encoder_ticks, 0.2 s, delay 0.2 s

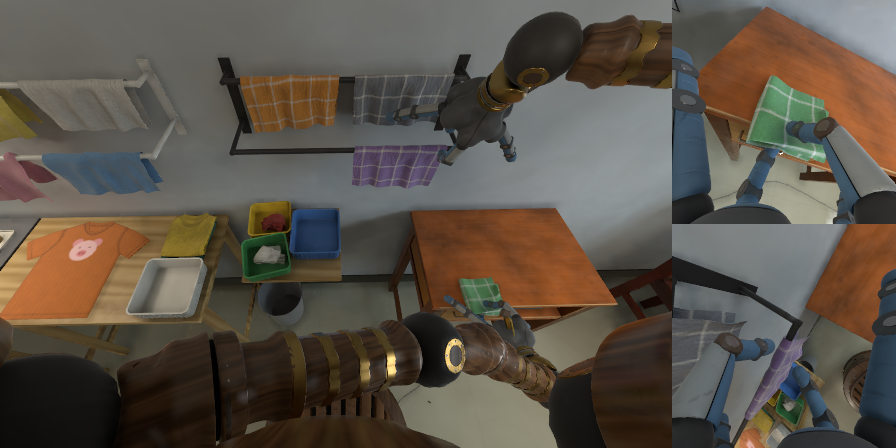R joints 69 109 -83 133 80 -70 -90, 631 -271 465, 50 1 -86, -82 33 -47, 44, tips 0 -31 179, 146 0 157, 0 32 179, -146 0 158. L joints -70 66 -120 32 -131 80 106, 373 -487 2, 82 1 -58, 54 -37 76, 15, tips 0 18 179, 143 0 160, 0 -17 179, -146 0 157. Torso joints 406. Base. Head 0 54. Camera 107 -6 860, 58 0 -82, 0 -100 0
2834,3287,1108,3561,2960,1251,1022,44,0,-31,179,146,0,157,0,32,179,-146,0,158,1255,2799,682,2415,554,2962,3253,15,0,18,179,143,0,160,0,-17,179,-146,0,157,406,0,0,2048,2047,2668

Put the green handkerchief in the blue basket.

2834,3287,1108,3561,2960,1251,1022,44,0,-31,179,147,0,157,0,32,179,-146,0,157,1258,2802,682,2424,554,2967,3256,0,0,8,178,147,0,157,0,-7,179,-146,0,158,406,0,0,2048,2047,2668
